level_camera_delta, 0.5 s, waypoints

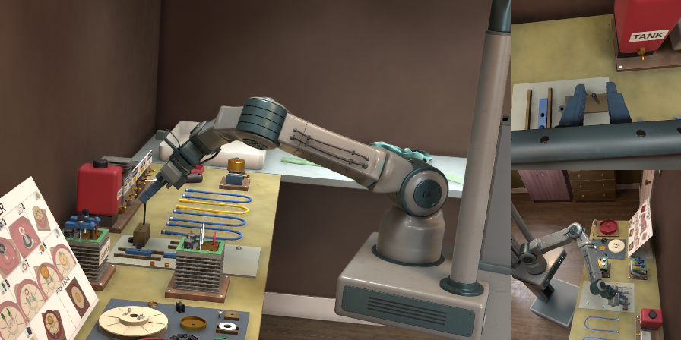R -239 589 2015, -66 75 4, 6 0 100, 24. Base. Camera 1533, 2 24 97, 100 -8 0

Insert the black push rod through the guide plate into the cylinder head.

R500500500500500500476 B500500500
